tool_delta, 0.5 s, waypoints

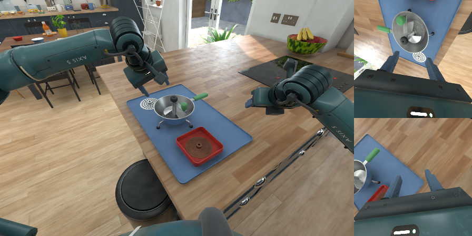R 277 311 420, 7 74 67, 100 0 -10, 61. L -71 270 469, 19 86 47, -86 38 -35, 70. Base. Head 11 41. Camera 485, 0 66 75, 100 0 0

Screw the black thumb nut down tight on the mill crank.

done
